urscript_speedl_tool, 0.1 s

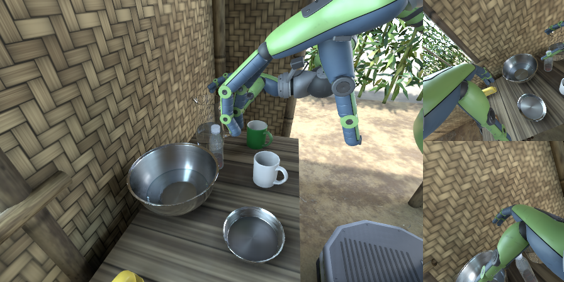R 20 240 538, -87 42 -27, -40 -27 88, 118, tips 15 -28 141, 23 110 144, 6 110 144. L 93 144 228, 0 100 0, 95 0 -31, 118, tips 15 27 141, 23 -110 144, 6 -110 144. Camera 528, -3 56 82, 100 5 0

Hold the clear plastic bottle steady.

speedl(in_tool([-0.106, 0.023, 0.005, -0.59, -0.16, 0.57]), a=5) # right
rq_move(0) # right
set_thumb([0.000, 0.000, 0.000]) # right
set_index([0.000, 0.000, 0.000]) # right
set_middle([0.000, 0.000, 0.000]) # right
speedl(in_tool([0.000, 0.000, 0.000, 0.00, 0.00, 0.00]), a=5) # left
rq_move(0) # left
set_thumb([0.000, 0.000, 0.000]) # left
set_index([0.000, 0.000, 0.000]) # left
set_middle([0.000, 0.000, 0.000]) # left
